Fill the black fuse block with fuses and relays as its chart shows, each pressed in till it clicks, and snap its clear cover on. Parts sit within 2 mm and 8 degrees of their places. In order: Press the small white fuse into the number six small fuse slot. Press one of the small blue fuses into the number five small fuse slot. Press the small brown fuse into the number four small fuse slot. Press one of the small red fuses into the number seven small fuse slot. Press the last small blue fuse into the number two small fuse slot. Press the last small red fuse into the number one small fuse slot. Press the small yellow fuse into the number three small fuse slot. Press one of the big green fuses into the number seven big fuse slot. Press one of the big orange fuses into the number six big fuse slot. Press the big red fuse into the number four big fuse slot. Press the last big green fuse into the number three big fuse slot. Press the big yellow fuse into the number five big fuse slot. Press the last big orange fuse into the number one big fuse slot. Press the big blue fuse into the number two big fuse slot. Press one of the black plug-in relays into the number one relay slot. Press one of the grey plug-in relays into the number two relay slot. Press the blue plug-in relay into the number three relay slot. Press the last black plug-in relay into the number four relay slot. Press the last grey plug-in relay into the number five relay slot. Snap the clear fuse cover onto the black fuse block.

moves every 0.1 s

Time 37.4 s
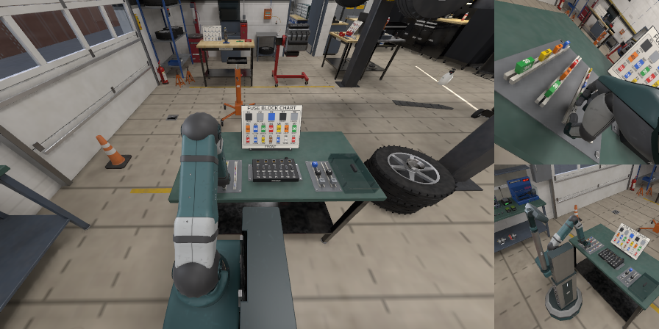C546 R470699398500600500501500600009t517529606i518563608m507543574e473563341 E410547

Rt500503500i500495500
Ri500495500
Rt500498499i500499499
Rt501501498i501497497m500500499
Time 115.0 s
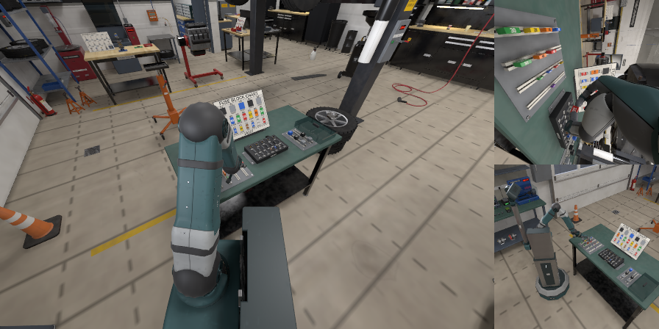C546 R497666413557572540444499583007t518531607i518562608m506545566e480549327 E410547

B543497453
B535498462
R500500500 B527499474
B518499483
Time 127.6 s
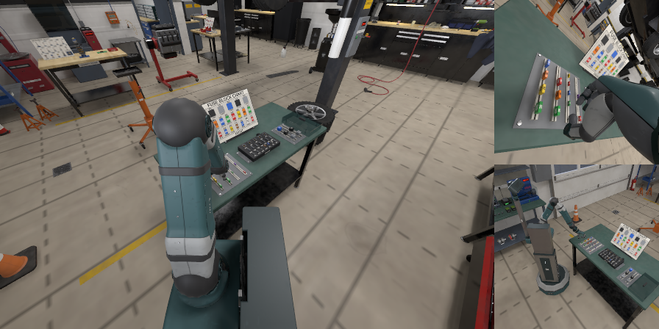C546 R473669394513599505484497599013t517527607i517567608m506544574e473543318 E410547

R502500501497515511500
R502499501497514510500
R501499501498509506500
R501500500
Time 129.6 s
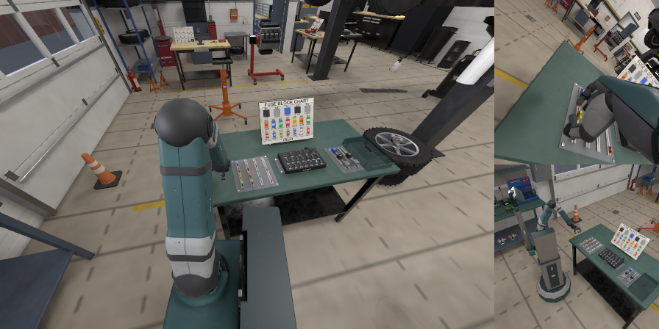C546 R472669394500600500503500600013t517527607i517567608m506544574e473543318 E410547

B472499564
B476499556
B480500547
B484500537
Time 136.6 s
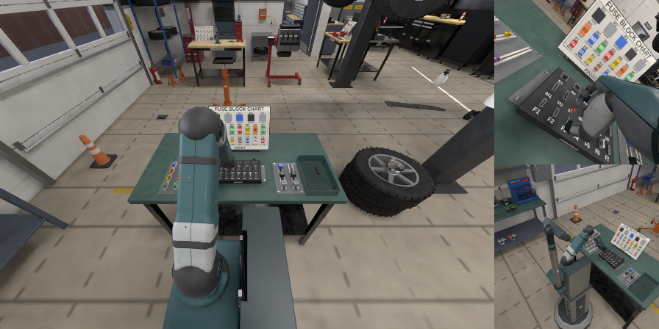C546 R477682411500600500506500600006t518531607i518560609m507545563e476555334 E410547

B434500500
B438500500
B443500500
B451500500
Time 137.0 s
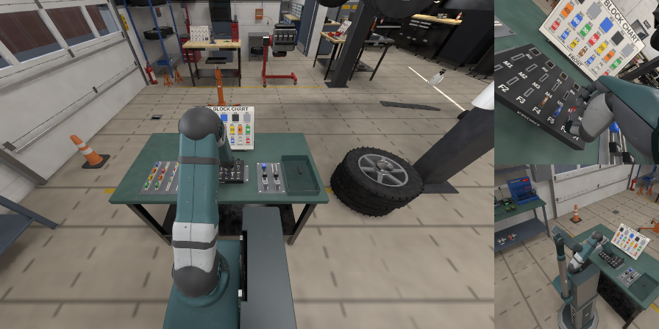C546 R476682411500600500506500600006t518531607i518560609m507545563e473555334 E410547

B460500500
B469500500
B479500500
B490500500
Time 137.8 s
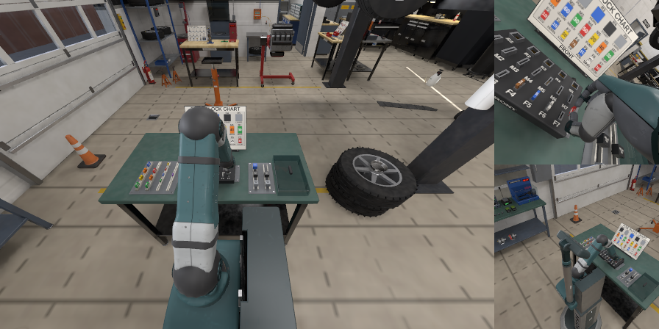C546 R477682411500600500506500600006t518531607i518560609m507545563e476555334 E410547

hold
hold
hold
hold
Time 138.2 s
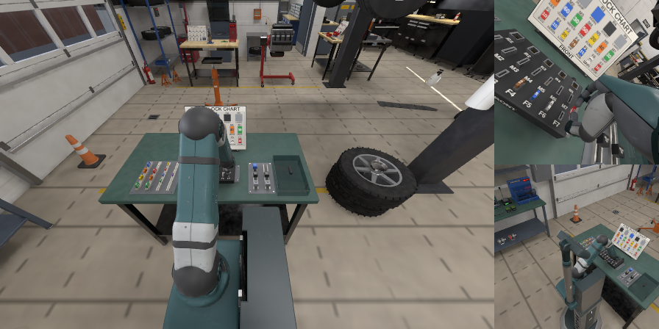C546 R477682411500600500506500600006t518531607i518560609m507545563e476555334 E410547

R499507500
R497513500
R497514501
R499512500
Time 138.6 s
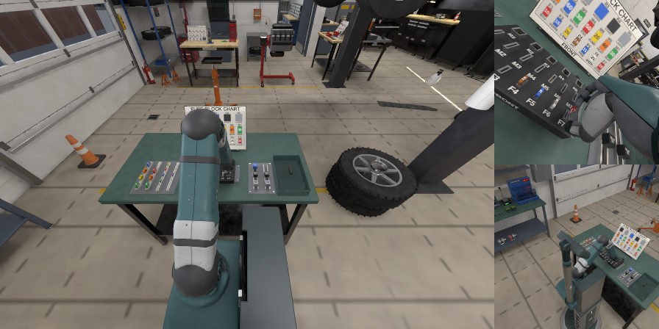C546 R476686411500600500506500600006t518531607i518560609m507545563e476558337 E410547

R500508500
R500505500
R500502500
R500501500
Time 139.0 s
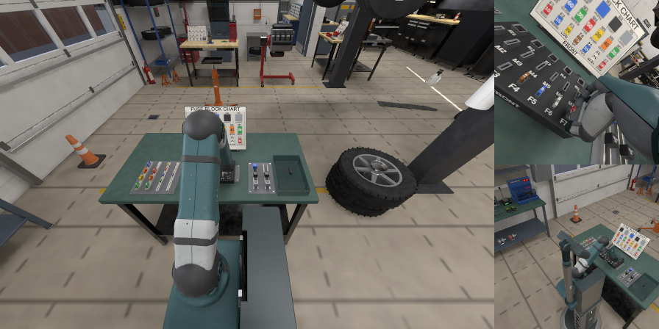C546 R476688411500600500506500600006t518531607i518560608m507545563e476559338 E410547

hold
hold
R500501500t499507496i501491495
R500502500t500508496i502490495
R500503500
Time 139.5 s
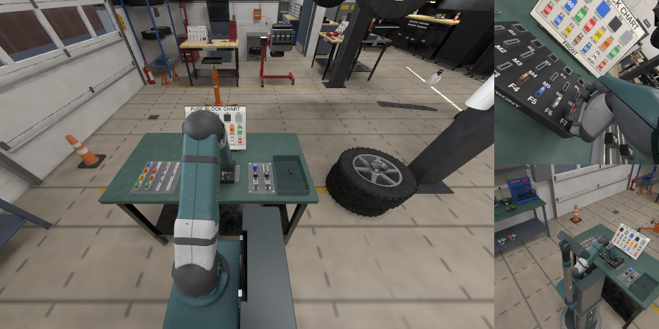C546 R476688411500600500506500600006t518531607i518560608m507545563e476559339 E410547

R500503499t500508496
R500503499
R500504499
hold
hold
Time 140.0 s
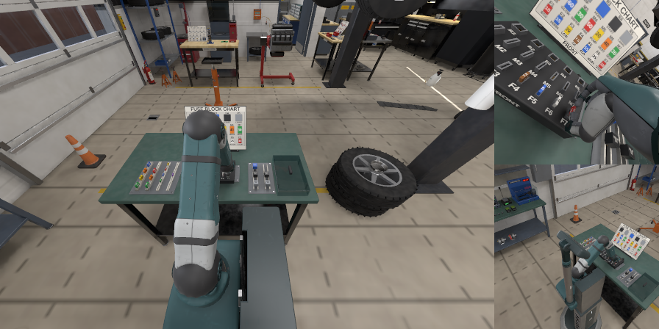C546 R476689411500600501506499600006t518531607i519560608m507545563e476560339 E410547

R501504500t500510495i501488494
R501505499t500514492i502485491
R501506499t501515492
R500508499
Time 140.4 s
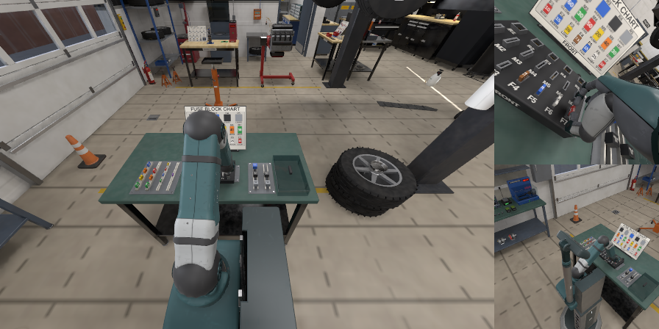C546 R476689412500600501506499600006t518531607i523560608m507545563e476560339 E410547

R500509499
R500511499
R500513499
R500514499
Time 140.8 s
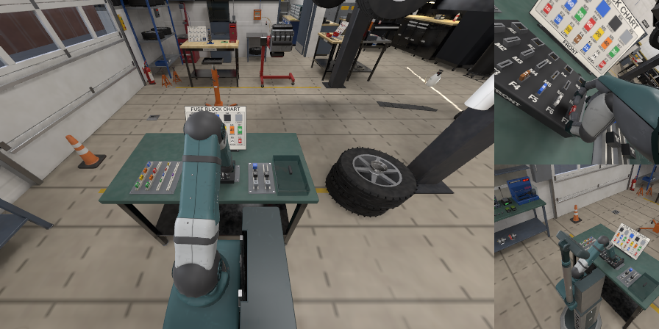C546 R476690412500600501506499600006t517532606i524561607m507545563e476560340 E410547

hold
hold
hold
Rt501509496i497489495m499496501
hold
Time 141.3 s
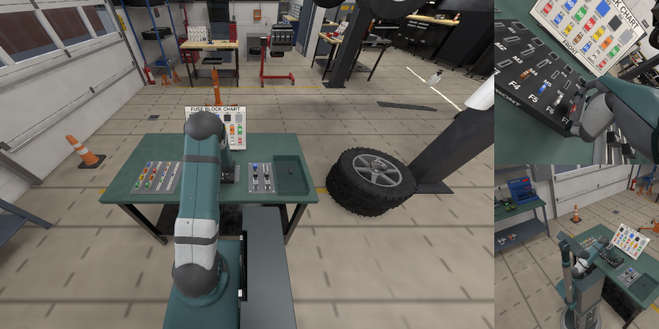C546 R476690412500600501506499600006t517532606i523561607m506544563e476561340 E410547

hold
hold
hold
Rt502507498
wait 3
R501509499
R501510499
R501511499
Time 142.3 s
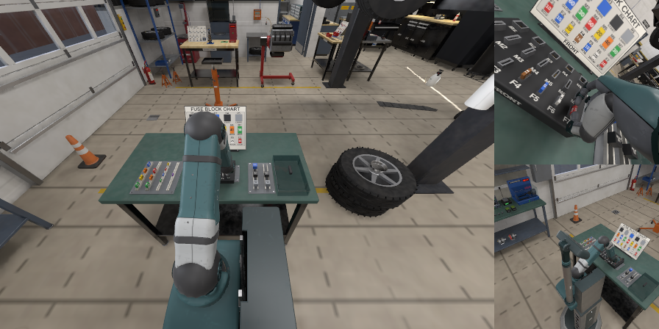C546 R476691412500600501506499600004t516532605i522562608m506541564e476561341 E410547

hold
R501512499
hold
hold
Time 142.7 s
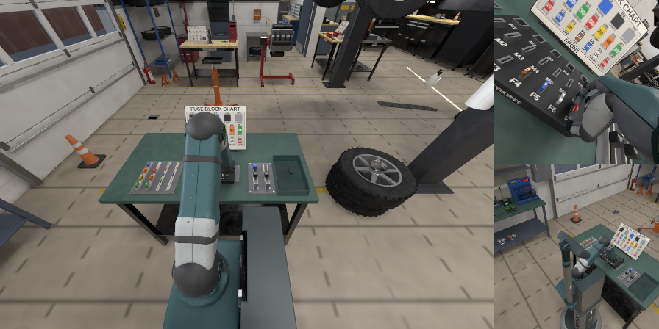C546 R476692411500600501506499600004t517532606i522561607m506541564e476562341 E410547

R501503499t501506498i500491496
R501500499t500502499i500497499
R500499499t500499500i500501500
R500498500t500496501i500503500
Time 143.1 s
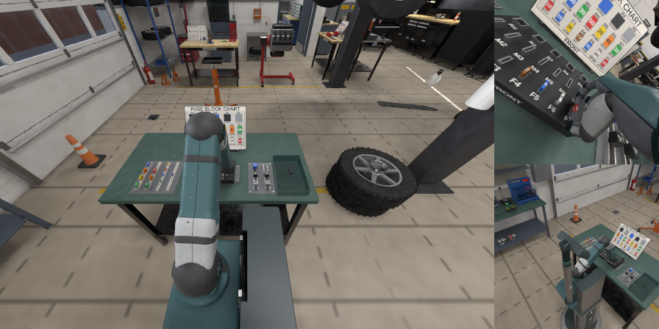C546 R476692411500600500506500600005t517532606i522562608m506541564e476562340 E410547

R499490504t500495501i500504499
R497482509500499500500t500497500i500502500
R494483515500498500500i499502500m500501503
R493490519i498501500m501501505
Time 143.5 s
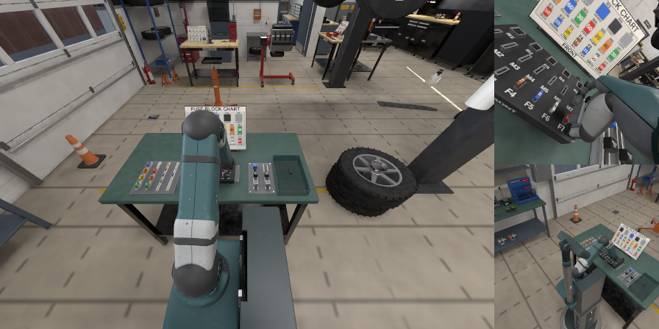C546 R475686415500600500504500600011t517527607i522565607m506541565e475559339 E410547

R495496515500499500500i497501500m501500506
Ri497501500m500501506
R499500500m500502505
hold
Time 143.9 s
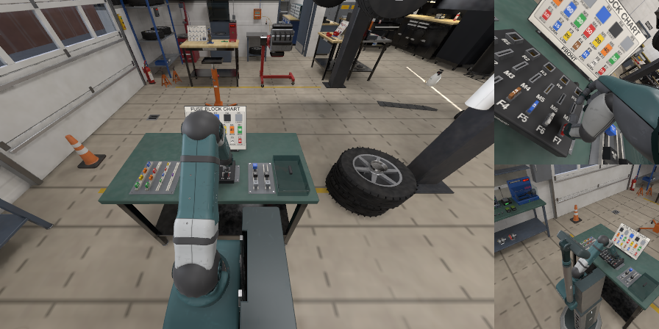C546 R474685418500600500503500600012t517527607i518566607m506542571e475560339 E410547

Rm500501502
B505500500
B514500500
B524500500
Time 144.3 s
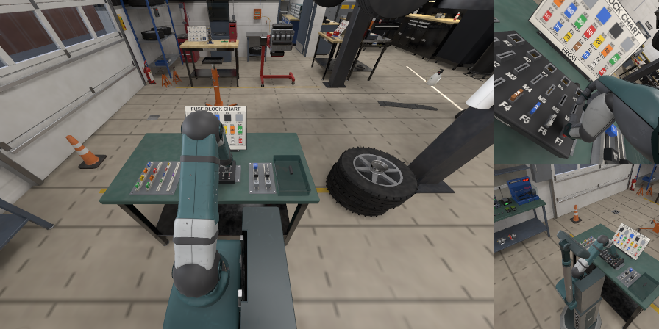C546 R473685418500600500503500600013t517527607i518567607m506543574e474560339 E410547

B533500500
B542500500
B549500500
B556500500
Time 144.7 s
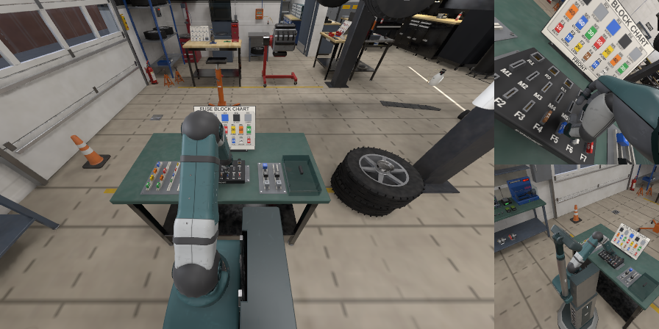C546 R473685418500600500503500600013t517527607i518567607m506543574e471560339 E410547

B562500500
B566500500
B568500500
B569500500
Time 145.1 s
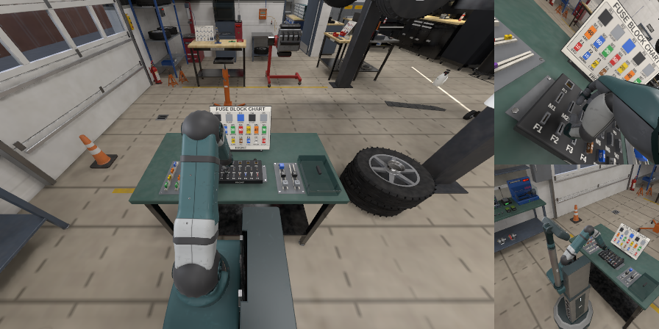C546 R473685418500600500503500600013t517527607i518567607m506543574e475560339 E410547

B570500500
B568500500
B565500500
B559500500
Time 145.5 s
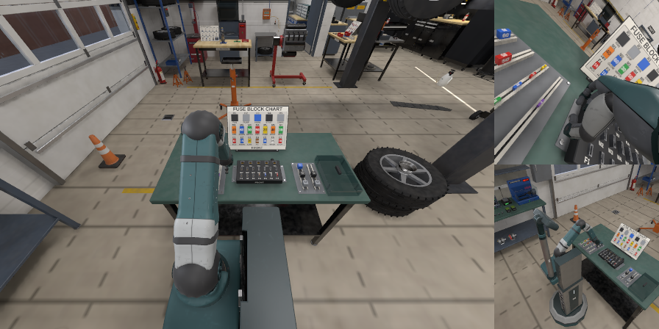C546 R474685418500600500503500600013t517527607i518567607m506543574e475560339 E410547

B554500500
B547500500
B540500500
B531500500
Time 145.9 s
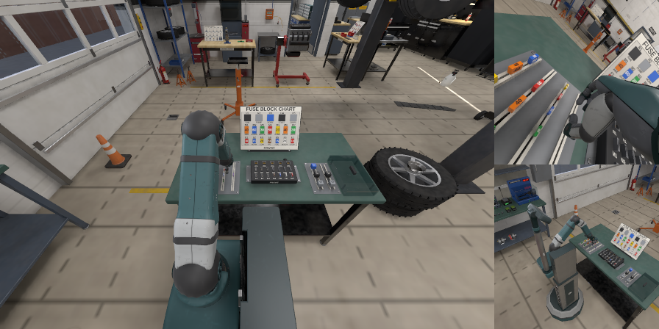C546 R474685418500600500503500600013t517527607i518567607m506543574e475560339 E410547

B521500500
B511500500
hold
hold
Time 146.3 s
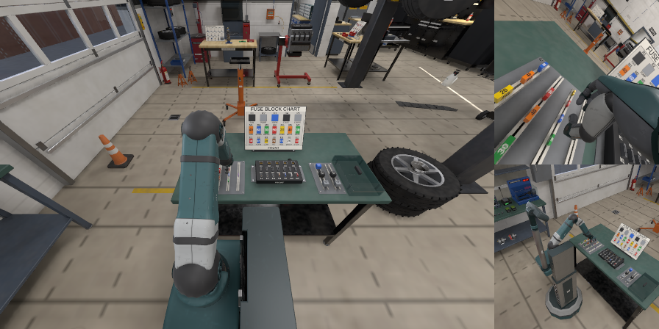C546 R474685418500600500503500600013t517527607i518567607m506543574e475560339 E410547

hold
hold
hold
R501510500
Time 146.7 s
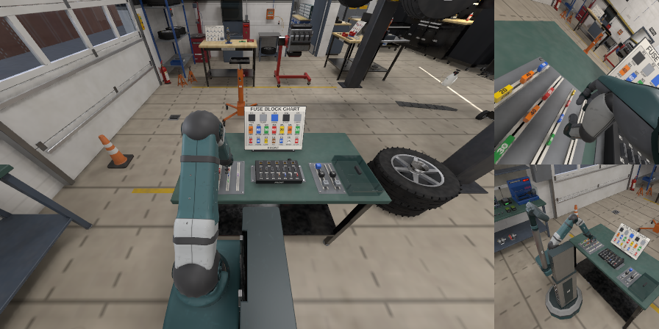C546 R474685418500600500503500600013t517527607i518567607m506543574e475560339 E410547

R502520500
R501526500
R500526500
R500521499
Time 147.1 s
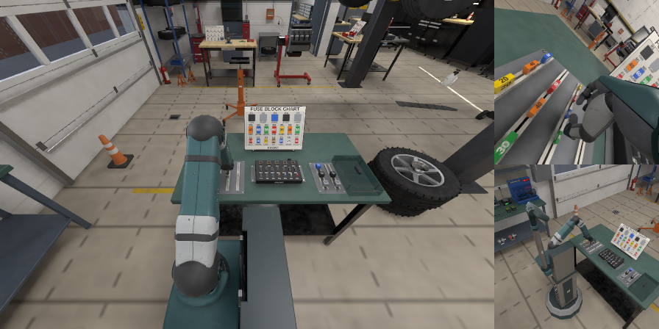C546 R474695418500600500504500600013t517527607i518567607m506543574e475567344 E410547

R501514500500500500500
R501507500
hold
hold
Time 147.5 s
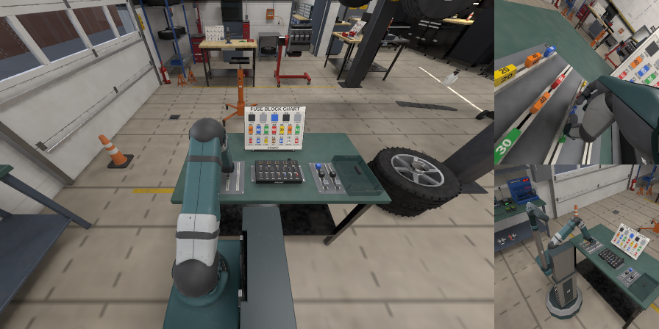C546 R474699418500600500504500600013t517527607i518567607m506543574e475570346 E410547

hold
Rt500505500i500496501
hold
Ri500495500
Ri500494500
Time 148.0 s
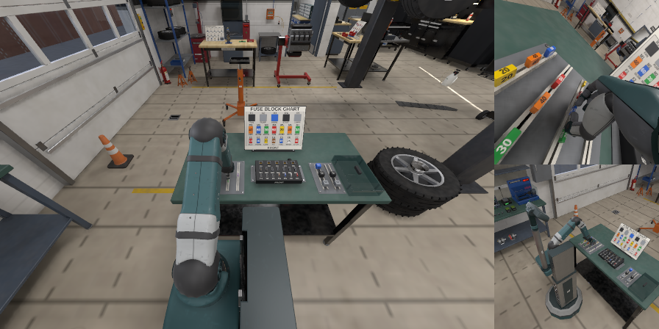C546 R474699418500600500504500600007t517531607i518563608m506543574e475569346 E410547

Rt500501500i500494500
Rt500498499i500499499
Rt501501498i501498498m500500499
Rt501504497i501497497m500500497
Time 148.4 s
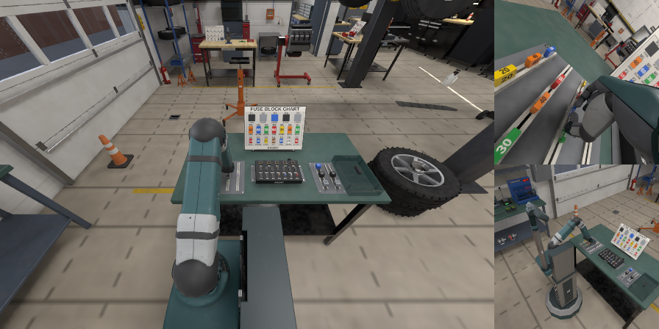C546 R474699418500600500504500600006t517530606i518560608m506543574e475569346 E410547

R500495500
R500485500t500505498i500495498m500500497
R501474496m500500497
R504466488500501500500i501494497m500500497
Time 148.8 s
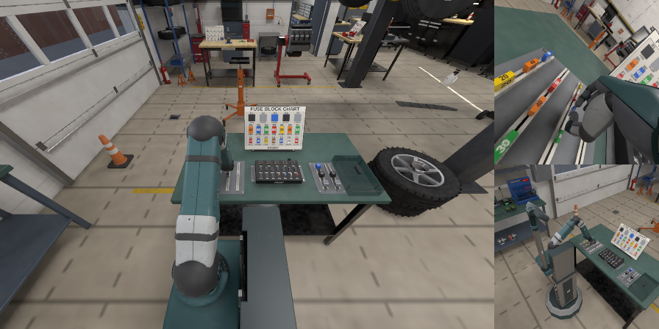C546 R474693417500600500504500600006t518532606i518561608m506543570e475565343 E410547

R506467482m500500497
R506474482500502500500
R504484487m500500497
hold
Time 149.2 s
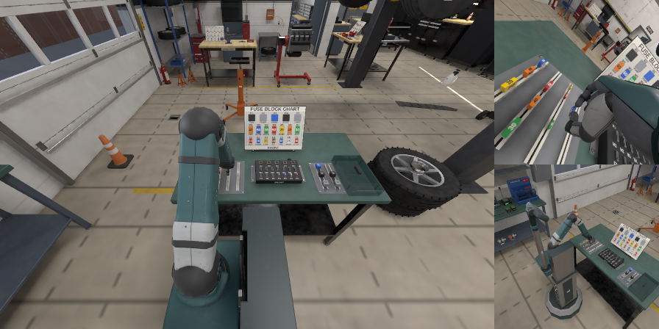C546 R476682411500600501506499600006t518532607i518561608m506543567e476555334 E410547

R501499499499500500500m500500497
hold
hold
Rm500501499 B497500500
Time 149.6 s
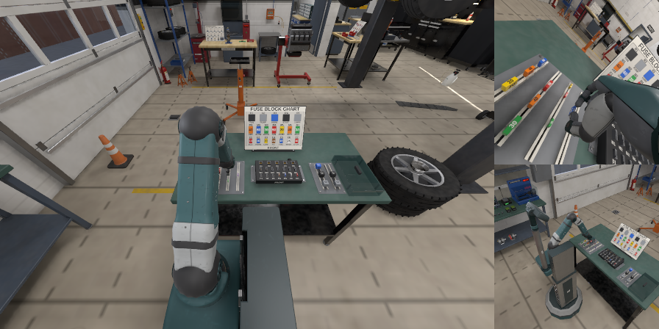C546 R477681410500600500506500600006t518532607i518561608m506543564e476555334 E410547

B487500500
B474500500
B461500500
B450500500
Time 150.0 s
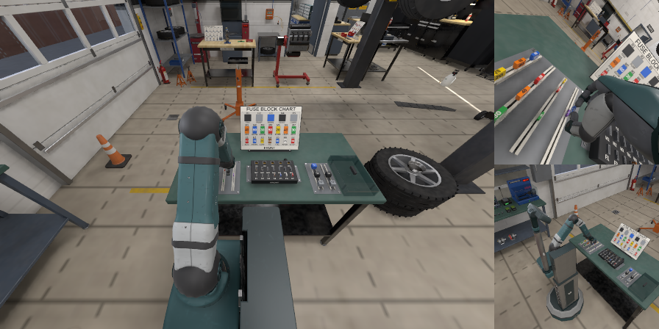C546 R477682411500600500506500600006t518532607i518561608m506544563e477555334 E410547

B442500500
B438500500
B438500500
B441500500
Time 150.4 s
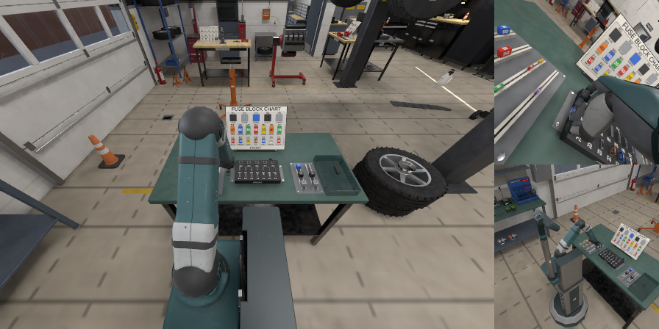C546 R476681411500600500506500600006t518532607i518561608m506544563e476555334 E410547

B447500500
B456500500
B467500500
B481500500
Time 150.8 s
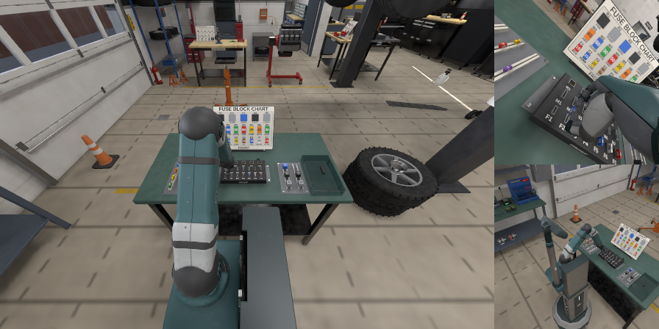C546 R476681411500600500506500600006t518532607i518561608m506544563e475555334 E410547

hold
hold
hold
hold
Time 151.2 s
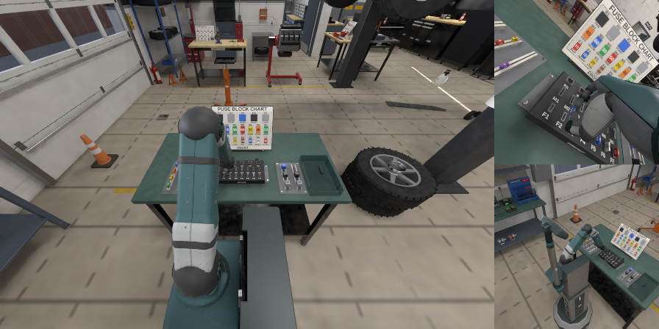C546 R477682411500600500506500600006t518532607i518561608m506544563e476555334 E410547

hold
hold
hold
hold
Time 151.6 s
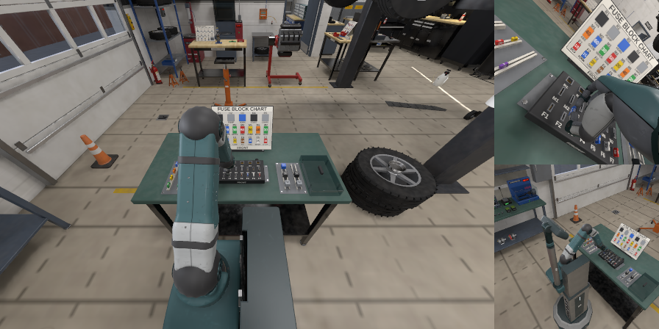C546 R477682411500600500506500600006t518532607i518561608m506544563e476555334 E410547

R501507501
R502513501
R501515501
R501512500
